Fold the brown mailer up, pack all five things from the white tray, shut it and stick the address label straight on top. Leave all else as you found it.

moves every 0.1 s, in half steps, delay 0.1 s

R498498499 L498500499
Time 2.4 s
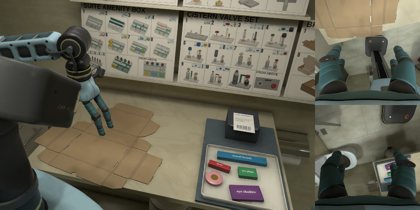C533 R596609314500600500412500547112t519434631i519566631m481566631r481434631e562567247 L458611395500600500588500453112t519566631i519434631m481434631r481566631e383569389

B501502506
B502506520
B503512538
B504517552
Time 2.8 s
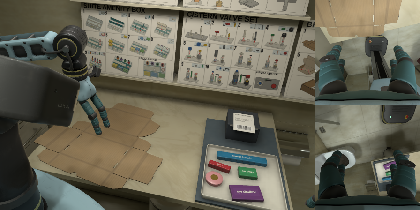C533 R595609321499600500410499543112t519434631i519566631m481566631r481434631e562567250 L454611395499600500590501457112t519566631i519434631m481434631r481566631e380569388

B505520559
L493500500 B505520558
B504517550
B502512536
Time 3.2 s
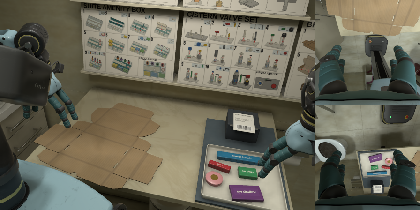C533 R580608350500600500404500527112t519434631i519566631m481566631r481434631e561567274 L428611400500600499596500473112t519566631i519434631m481434631r481566631e359569380

R503502492 B501505517
hold
hold
hold
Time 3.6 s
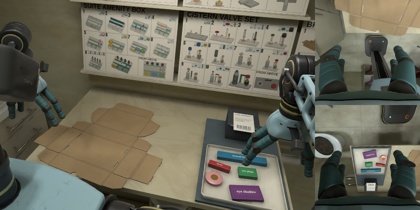C533 R576609357500600500403500523112t519434631i519566631m481566631r481434631e560567283 L422611400500600500597500477112t519566631i519434631m481434631r481566631e351569375

hold
hold
hold
hold
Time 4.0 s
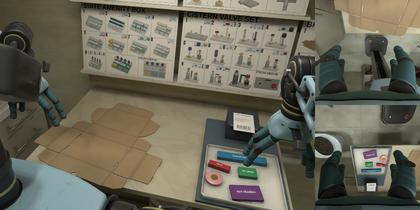C533 R576609357500600500403500523112t519434631i519566631m481566631r481434631e560567283 L422611400500600500597500477112t519566631i519434631m481434631r481566631e351569376

hold
hold
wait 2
R498500499502498501500
R501502506508494503500
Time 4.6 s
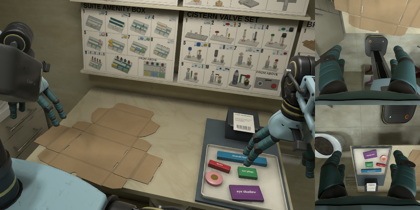C533 R576609357500600500403500523112t519434631i519566631m481566631r481434631e560567283 L422611400500600500597500477112t519566631i519434631m481434631r481566631e351569376

R507504515515488506500
R510506527523480509500e526546499
R513510539532472514500e534566500
R512512555541464515500e541584508
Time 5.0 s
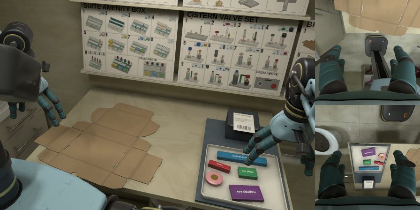C533 R577610359496600507402495517112t519434631i519566631m481566631r481434631e562570282 L422611400500600500597500477112t519566631i519434631m481434631r481566631e351569376

R507514572549458514500e543598519
R497510592558450512500e543610536
R485504613565442510500e539618555
R468494635571436507500e531620580
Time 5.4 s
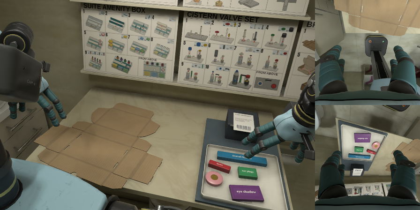C533 R579612371483593531402485489112t519434631i519566631m481566631r481434631e569587285 L423611400500600500597500477112t519566631i519434631m481434631r481566631e351569376

R447484652575434502500e522612605
R422474666572434500500e505598630
R391478670563436499500e490574651
R358494669540438499500e471546666
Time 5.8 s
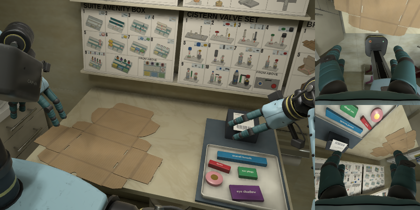C533 R571610397462574556415495448112t519434631i519566631m481566631r481434631e574607302 L423611400500600500597500477112t519566631i519434631m481434631r481566631e351569376

R327520656512440497500e451514677
R306542634484444488500e430484679
R304550603466450473500e413450667
R319544572459460458500e403430647
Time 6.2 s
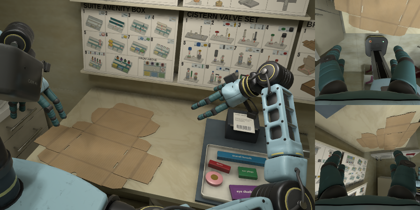C533 R544612425442568546440503420112t519434631i519566631m481566631r481434631e566611333 L423611400500600500597500477112t519566631i519434631m481434631r481566631e351569376

R351526545461470445500e395410621
R387508527467480436500e393406593
R422490515477488434500e398404569
R451474509484494434500e401414552
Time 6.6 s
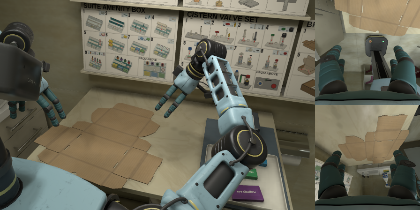C533 R516619435458589515459496409112t519434631i519566631m481566631r481434631e549598355 L422611400500600500597500477112t519566631i519434631m481434631r481566631e351569376

R472464504491500441500e413424535
R486462502494502451500e424438519
R493466500497504463500e443456510
R498476499500504476500e463472507
